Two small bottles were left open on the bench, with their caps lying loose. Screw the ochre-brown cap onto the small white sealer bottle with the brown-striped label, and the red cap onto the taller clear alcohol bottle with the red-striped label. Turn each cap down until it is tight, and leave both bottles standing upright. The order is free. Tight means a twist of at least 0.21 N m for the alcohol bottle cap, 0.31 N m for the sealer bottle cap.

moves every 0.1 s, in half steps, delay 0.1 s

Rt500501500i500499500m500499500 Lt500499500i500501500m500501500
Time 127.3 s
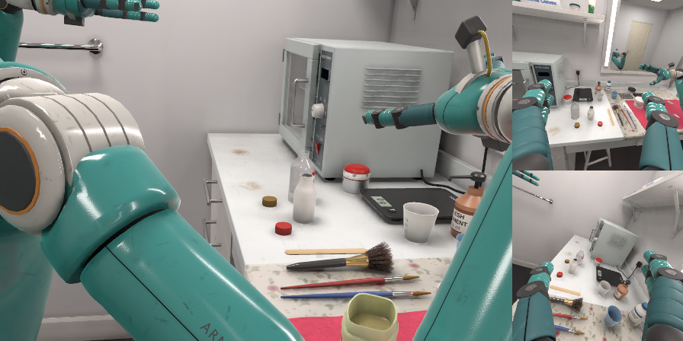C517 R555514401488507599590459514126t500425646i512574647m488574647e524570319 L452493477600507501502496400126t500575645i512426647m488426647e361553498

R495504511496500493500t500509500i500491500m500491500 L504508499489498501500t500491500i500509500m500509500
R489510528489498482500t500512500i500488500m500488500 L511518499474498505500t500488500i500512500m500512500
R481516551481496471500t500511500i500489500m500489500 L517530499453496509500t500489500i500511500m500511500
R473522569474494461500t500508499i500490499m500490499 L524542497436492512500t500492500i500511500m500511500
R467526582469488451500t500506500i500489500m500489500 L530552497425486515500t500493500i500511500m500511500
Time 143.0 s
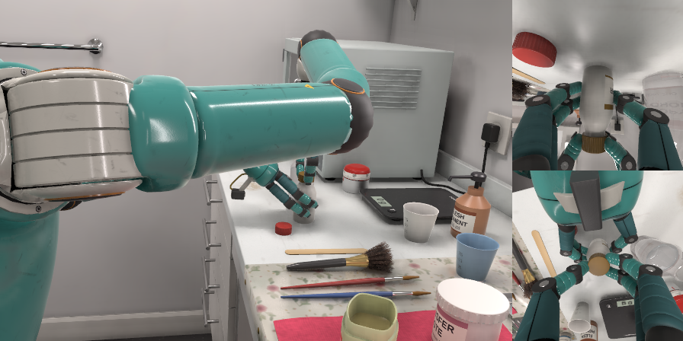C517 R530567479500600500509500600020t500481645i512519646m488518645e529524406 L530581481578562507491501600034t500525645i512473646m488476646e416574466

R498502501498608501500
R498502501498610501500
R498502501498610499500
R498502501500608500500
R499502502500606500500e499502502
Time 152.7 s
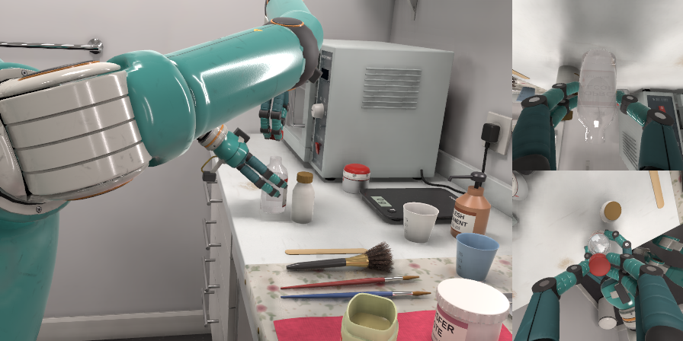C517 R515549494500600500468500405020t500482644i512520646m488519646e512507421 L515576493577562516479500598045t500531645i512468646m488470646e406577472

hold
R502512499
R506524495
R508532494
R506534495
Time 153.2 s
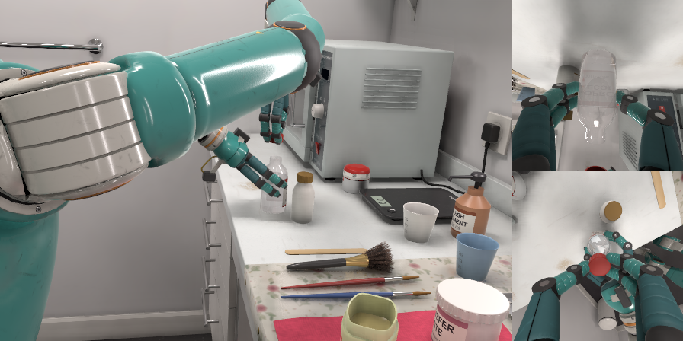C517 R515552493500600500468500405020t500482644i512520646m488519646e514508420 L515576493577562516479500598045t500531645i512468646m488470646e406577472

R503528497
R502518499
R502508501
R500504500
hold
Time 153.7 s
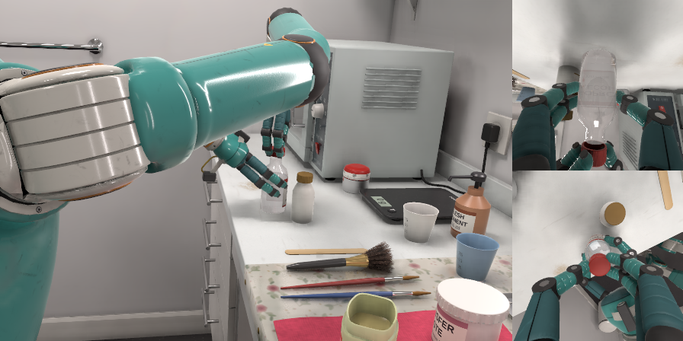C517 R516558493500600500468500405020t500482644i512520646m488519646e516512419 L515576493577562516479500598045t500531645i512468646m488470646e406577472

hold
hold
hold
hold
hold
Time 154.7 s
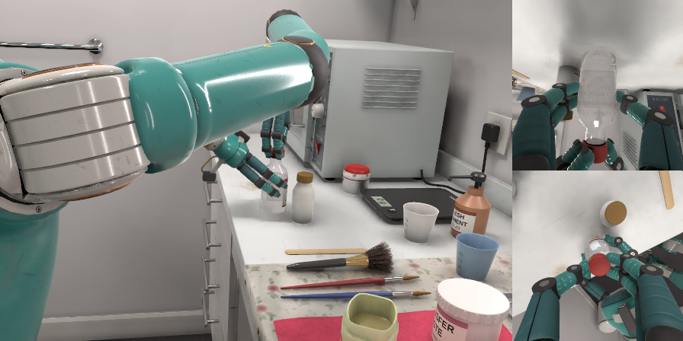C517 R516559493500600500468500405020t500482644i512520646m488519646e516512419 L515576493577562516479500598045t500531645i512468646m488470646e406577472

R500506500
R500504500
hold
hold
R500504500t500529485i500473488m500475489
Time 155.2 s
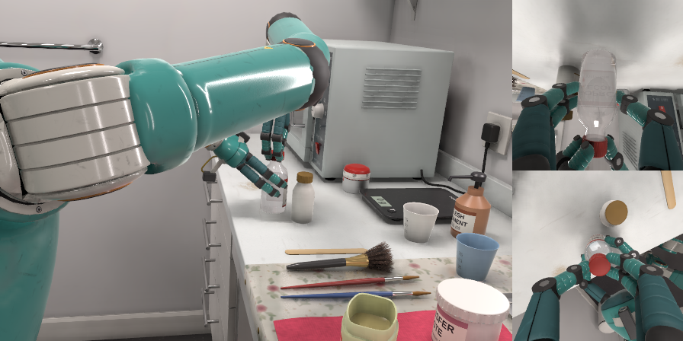C517 R516560493500600500468500405020t500482644i512520646m488519646e516513419 L515576493577562516479500598045t500531645i512468646m488470646e406577472

R500508500
R500508500
R500506500500504500500
R502504501500524500500
R502502499500548500500e502494501
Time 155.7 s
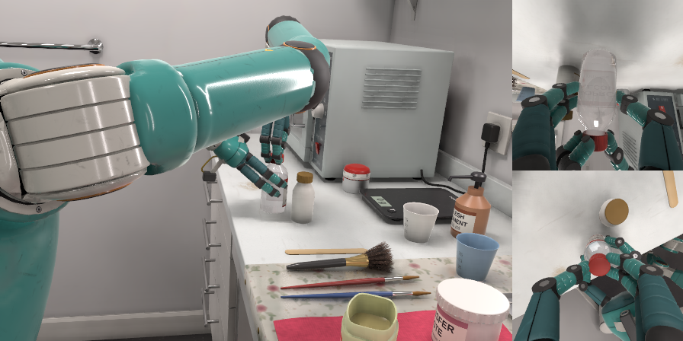C517 R516561493500600500465500406020t500482644i512519646m488519646e516514419 L515576493577562516479500598045t500531645i512468646m488470646e406577472

R502502499500574500500
R502502499500596500500
R502502499498604499500
R502502499499606498500
R501502498501608498500e506496495
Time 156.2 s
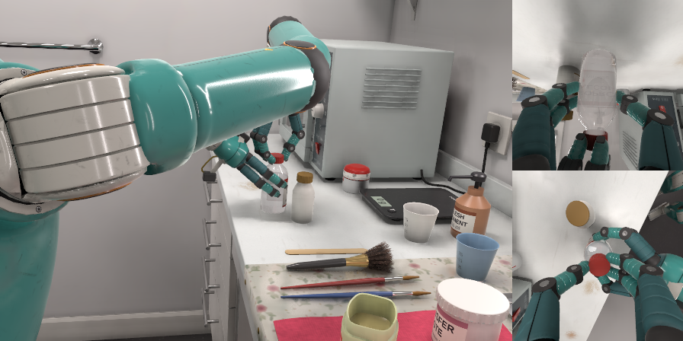C517 R516561492500600500409500459020t500482644i512519646m488519646e516514419 L515576493577562516480500598045t500531645i512468646m488470646e406577472

R501502496500608500500
R501502496500606500500
R501502498498606499500
R499502498498606499500
R498502499499606498500e501496498
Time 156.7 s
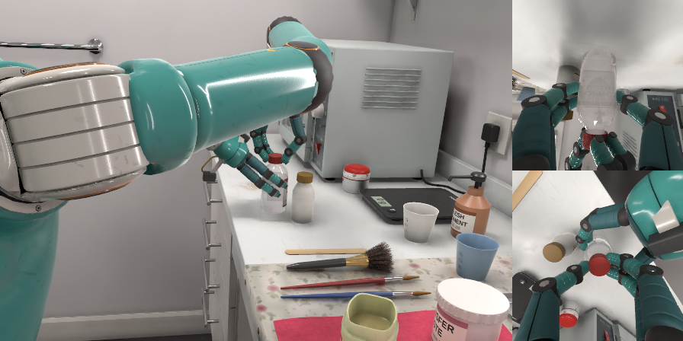C517 R516562492500600500417500556020t500482644i512519646m488519646e517514418 L515576493577562516480500598045t500531645i512468646m488470646e406577472

R498502499499608498500
R498502499500608500500
R498502499500606500500
R498502499498606499500
R498502501498606499500e496496501
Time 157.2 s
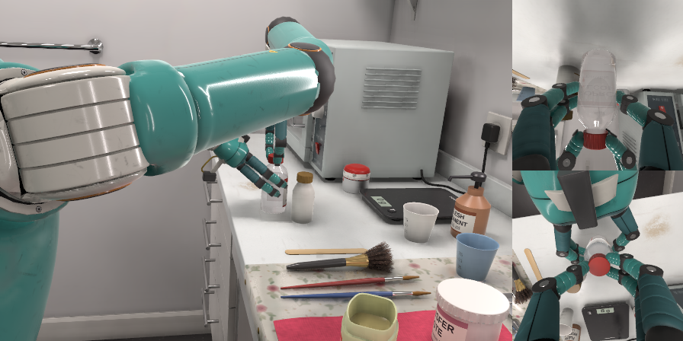C517 R516562492500600500502500600020t500482644i512519646m488518646e518514417 L515576493577562516480500598045t500531645i512468646m488470646e406577472

R498502501498608499500
R498502501500608500500
R498502501500608500500
R498502501498606499500e497496503
R499502504498604501500
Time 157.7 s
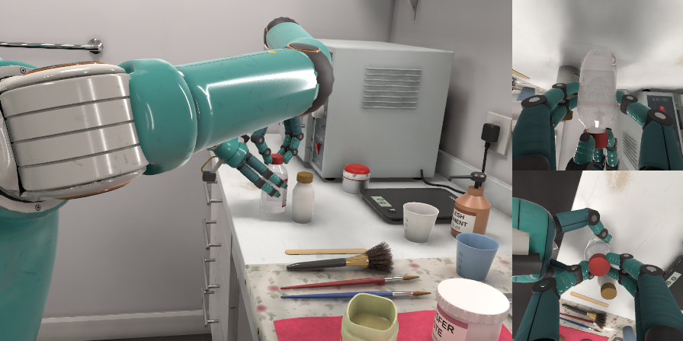C517 R515562492500600500586499551020t500482644i512519646m488518645e517514418 L515576493577562516480500598045t500531645i512468646m488470646e406577472

R499500502499594502500
R501502502500584500500
R499502502500568500500
R499502502500556500500
R499502502500542500500
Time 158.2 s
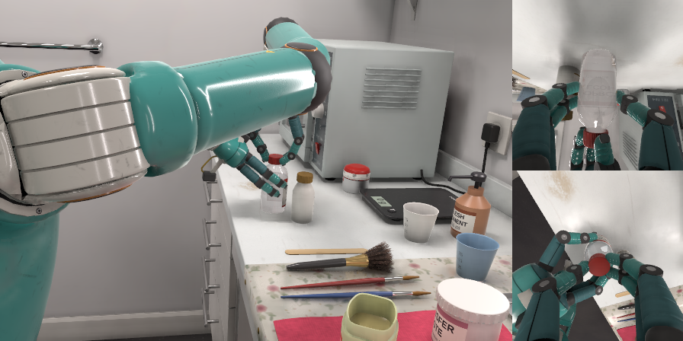C517 R515562492500600500597500477020t500482645i512519646m488518646e517514418 L515576493577562516480500598045t500532645i512468646m488470646e406577472

R501502502499532502500
R502502501499518502500
hold
hold
R500502500500508500500
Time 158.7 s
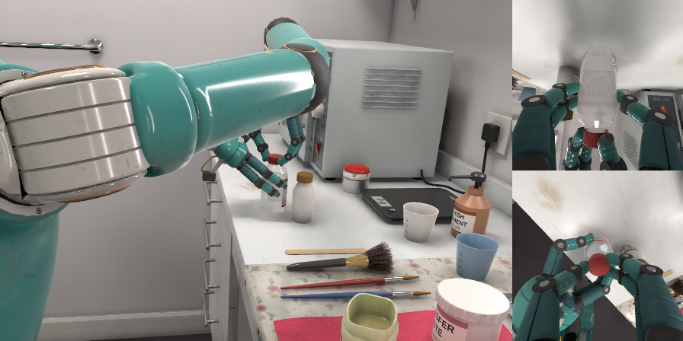C517 R515562492500600500591500460020t500482644i512519646m488518645e517515419 L515576493577562515480500598045t500532645i512469646m488470646e406577472

R500502500500514500500
R502502501500514500500
R501502502500512500500
hold
hold
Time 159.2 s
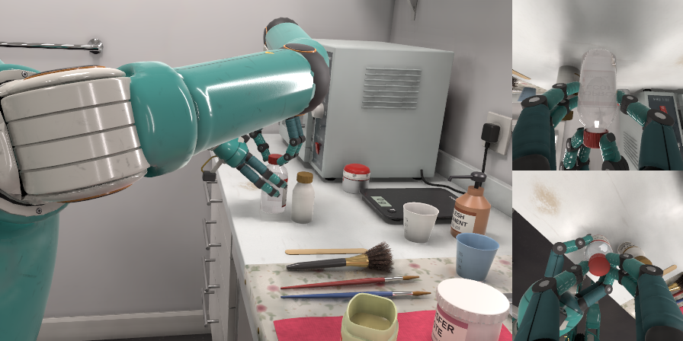C517 R515562492500600500588499452020t500482644i512519646m488518645e516515419 L515576493577562515481500598045t500532645i512469646m488470646e406577472

R502500501t500523489i500480492m500481493 Lt500474492i500521495m500521495
Rt500508497i500493498m500493498 Lt500491498i500508499m500507499
R500498500t500499500i500501500m500501500 L500498500t500501500i500499500m500499500
Rt500498500i500502500m500502500 Lt500502500i500498500m500498500
Rt500498500i500504500m500503500 Lt500502500i500496500m500496500
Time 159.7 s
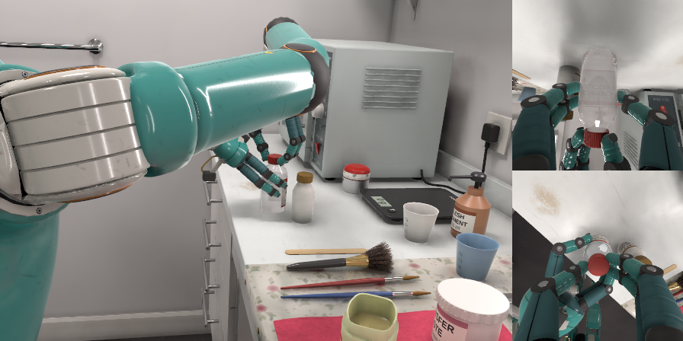C517 R515562492500600500588500452024t500479645i512520646m488520646e516515419 L515575493577562516480500598048t500534645i512468646m488469646e406577472

R500498500t500497500i500504500m500504500 Lt500503500i500496500m500496500
R500488500t500487500i500513500m500512500e498486499 Lt500512500i500488500m500488500
R500476500t500486500i500513500m500513500 L498500499t500515500i500486500m500484500
R499460496 L490494499
R495450488t500495500i500505500m500506500 L478488496i500494500
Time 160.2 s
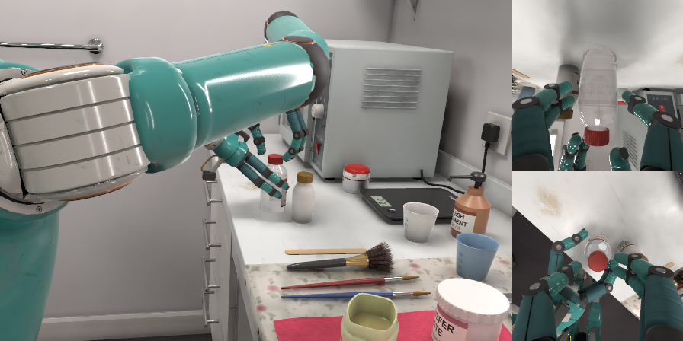C517 R515558492500600500587500451049t500466645i512533646m488532646e516512419 L514575493577562516480500598075t500547646i512455646m488456646e406577472

R492442479i500502501 L466476494m500497500
R488444469 L459468492
R487454467 L452462492
R488466469 L450460491
R491476474e517484478 L455464491
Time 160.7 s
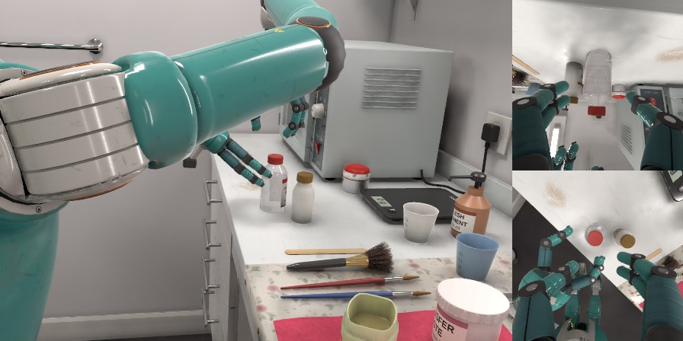C517 R513545485500600500587500451056t500463645i512536647m488536646e520506414 L504567491577561516479500598082t500550645i512451646m488451646e401578474

R493482481e512482481 L462470493
R497490489e507488490 L472478496e491496503
L480482498
R500502500 L490492499
hold
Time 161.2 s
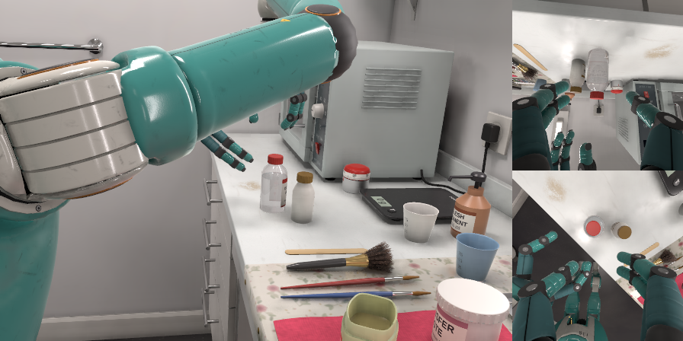C517 R511541482500600500587500451056t500463645i512536647m488536646e523502411 L495560489577562516480500598082t500551645i512451646m488451646e398578476

hold
hold
hold
hold
hold
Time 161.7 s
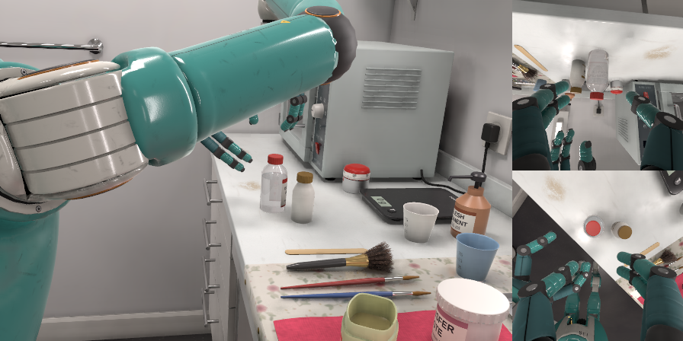C517 R511542482500600500587500451056t500463645i512536647m488536646e522503411 L495560489577562516480500598082t500551645i512451646m488451646e398578476

hold
hold
hold
hold
hold
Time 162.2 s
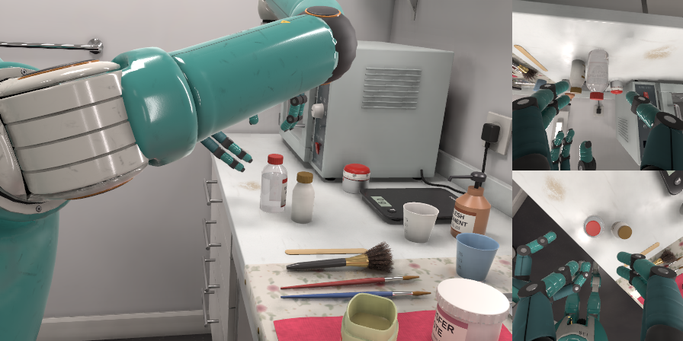C517 R511542482500600500587500451056t500463645i512536647m488536646e522503411 L495560489577562516480500598082t500551645i512451646m488451646e398578476

done
